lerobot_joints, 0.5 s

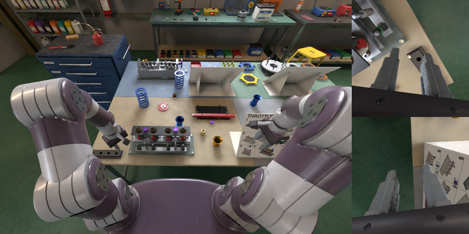R joints 38 -7 26 113 0 48 45, 288 -363 1075, 0 0 -100, 99 12 0, 38. L joints 19 4 37 114 0 24 27, 331 284 957, 0 0 -100, -72 70 0, 35. Torso joints 736. Base. Head 0 52. Camera 15 5 1604, 62 0 -79, 0 -100 0
{"right_j1.pos": 38.2, "right_j2.pos": -6.6, "right_j3.pos": 26.1, "right_j4.pos": 113.2, "right_j5.pos": 0.4, "right_j6.pos": 47.5, "right_j7.pos": 44.6, "right_grip.pos": 40, "left_j1.pos": 18.7, "left_j2.pos": 4.4, "left_j3.pos": 36.9, "left_j4.pos": 114.3, "left_j5.pos": -0.4, "left_j6.pos": 24.3, "left_j7.pos": 27.4, "left_grip.pos": 37, "t1.pos": 735.6, "forward.pos": 0.0, "left.pos": 0.0, "turn_left.pos": 0.0, "pan.pos": -0.1, "tilt.pos": 52.0}

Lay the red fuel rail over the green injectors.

{"right_j1.pos": 38.1, "right_j2.pos": -6.5, "right_j3.pos": 26.0, "right_j4.pos": 113.1, "right_j5.pos": 0.4, "right_j6.pos": 47.6, "right_j7.pos": 44.6, "right_grip.pos": 40, "left_j1.pos": 18.6, "left_j2.pos": 4.5, "left_j3.pos": 36.9, "left_j4.pos": 114.2, "left_j5.pos": -0.5, "left_j6.pos": 24.3, "left_j7.pos": 27.6, "left_grip.pos": 37, "t1.pos": 735.6, "forward.pos": 29.4, "left.pos": -112.5, "turn_left.pos": 3.8, "pan.pos": 0.1, "tilt.pos": 52.0}
